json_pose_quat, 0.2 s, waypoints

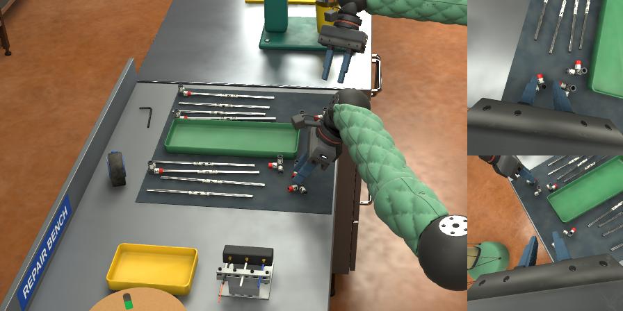R 864 414 1024, -28 56 -78, 89 45 0, 30. L 717 650 927, 35 37 -86, 73 -68 0, 30. Camera -308 1536 1990, 66 -46 -60, -60 -80 -5
{"right": {"position": [0.864, 0.414, 1.024], "rotation": [0.279, -0.495, -0.804, -0.174], "gripper": 0.030}, "left": {"position": [0.717, 0.650, 0.927], "rotation": [0.105, -0.884, -0.387, -0.242], "gripper": 0.030}}

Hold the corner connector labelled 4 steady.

{"left": {"position": [0.717, 0.649, 0.916]}}
